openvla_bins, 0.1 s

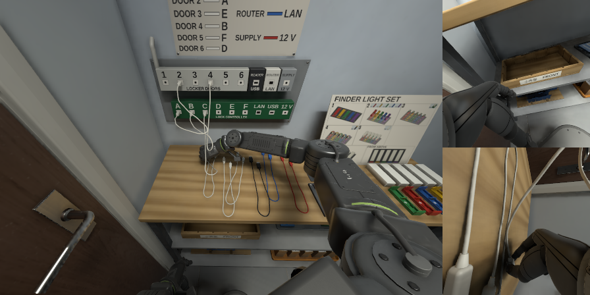R -83 45 710, -40 17 90, -82 37 -43, 2, tips 13 27 104, 14 47 106, 6 38 53, -9 34 48, -18 34 44. L -103 442 506, 39 76 53, 28 45 -85, 81, tips 13 10 103, 18 -89 104, 3 -90 105, -11 -90 102, -24 -88 86. Base. Head -24 40. Camera 1325, 0 -76 -64

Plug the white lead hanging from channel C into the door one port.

131 123 122 128 132 131 0 128 128 128 128 128 128 128 128 128 128 128 128 128 128 128 128 128 128 128 128 128 255 128 128 128 128 128 128 128 128 128 128 128 128 128 128 128 128 128 128 128 128
